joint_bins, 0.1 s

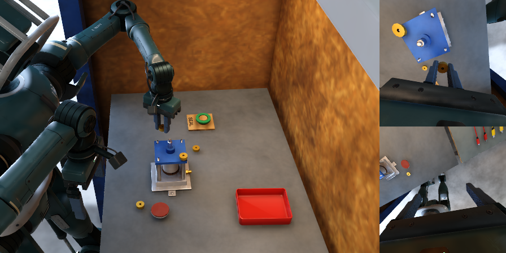R joints 132 53 -96 125 -53 98 -106, 299 -187 365, 0 0 -100, 0 -100 0, 110. L joints 110 69 -115 127 -87 81 127, 351 273 167, -1 0 -100, -94 33 0, 23. Torso joints 450. Base. Camera 610 -768 1105, -12 74 -66, 98 17 2

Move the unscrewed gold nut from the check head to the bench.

128 128 128 128 128 128 128 255 123 135 127 121 123 126 76 0 128 128 128 128
